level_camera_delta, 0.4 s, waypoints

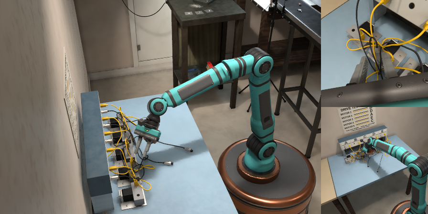R -140 1153 1225, -37 71 -61, -90 -11 41, 31. Base. Camera 1283, -2 59 81, 100 4 0

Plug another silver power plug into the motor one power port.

R570475565528440513500 B500500500
